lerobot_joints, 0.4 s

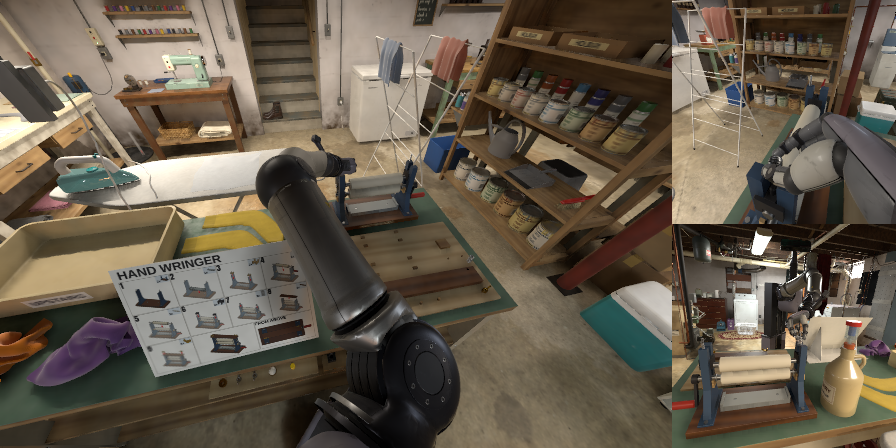R joints 116 16 -53 71 -25 -19 145, 471 -663 250, 54 -51 -67, -69 -73 0, 4, tips 14 27 104, 14 49 105, 5 38 53, -8 36 47. Torso joints 828. Base. Head -56 46. Camera 97 -69 682, 39 -58 -72, -83 -56 0
{"j1.pos": 115.9, "j2.pos": 15.7, "j3.pos": -53.1, "j4.pos": 71.5, "j5.pos": -25.2, "j6.pos": -18.9, "j7.pos": 144.8, "grip.pos": 4, "thumb_x.pos": 13.9, "thumb_y.pos": 27.3, "thumb_z.pos": 104.3, "index_x.pos": 13.8, "index_y.pos": 49.5, "index_z.pos": 105.4, "middle_x.pos": 5.4, "middle_y.pos": 37.5, "middle_z.pos": 53.1, "ring_x.pos": -8.4, "ring_y.pos": 35.7, "ring_z.pos": 46.9, "t1.pos": 827.5, "forward.pos": 0.0, "left.pos": 0.0, "turn_left.pos": 0.0, "pan.pos": -55.8, "tilt.pos": 45.6}

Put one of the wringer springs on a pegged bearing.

{"j1.pos": 113.4, "j2.pos": 15.3, "j3.pos": -52.6, "j4.pos": 70.9, "j5.pos": -24.0, "j6.pos": -18.9, "j7.pos": 146.4, "grip.pos": 0, "thumb_x.pos": 14.7, "thumb_y.pos": 38.9, "thumb_z.pos": 100.3, "index_x.pos": 15.2, "index_y.pos": 38.4, "index_z.pos": 101.6, "middle_x.pos": 5.4, "middle_y.pos": 37.5, "middle_z.pos": 52.9, "ring_x.pos": -8.4, "ring_y.pos": 35.8, "ring_z.pos": 46.8, "t1.pos": 827.5, "forward.pos": -0.1, "left.pos": -0.1, "turn_left.pos": 0.0, "pan.pos": -55.7, "tilt.pos": 45.6}
